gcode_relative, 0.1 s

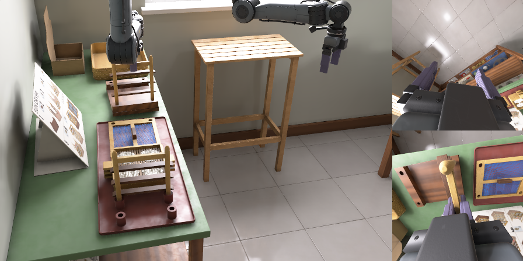R -167 -27 220, -1 1 -100, 82 -58 -1, 16. L 545 338 309, 0 0 -100, 0 -100 0, 94. Base. Camera 1046 -1174 947, -51 67 -53, 79 61 2

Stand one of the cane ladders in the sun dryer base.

T1 G91 G1 X0.0 Y0.0 Z0.0 A0.0 B0.0 C0.0 S0.4
